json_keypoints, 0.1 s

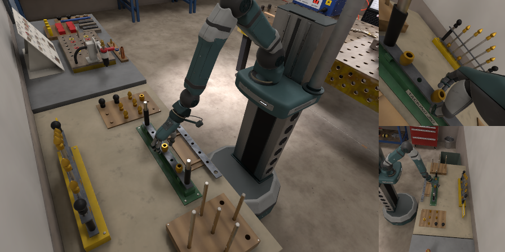R 567 -7 77, 2 -8 -100, 100 8 1, 45, tips 15 17 124, 24 77 125, 7 77 125. Base. Camera 881 586 837, -43 -59 -69, -83 55 5
{"arm": {"points": [564.3, 2.8, 196.3, 534.2, -9.7, 76.3, 599.0, -4.8, 77.2], "thumb": [14.9, 16.8, 124.5], "index": [23.5, 76.8, 125.3], "middle": [6.8, 76.7, 125.2]}, "base": [0.0, 0.0, 0.000]}

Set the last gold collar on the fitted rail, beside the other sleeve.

{"arm": {"points": [561.2, 0.1, 213.6, 531.4, -12.2, 93.6, 595.6, -7.7, 94.4], "thumb": [14.9, 17.6, 124.2], "index": [23.8, 77.4, 125.0], "middle": [6.7, 76.8, 125.1]}}
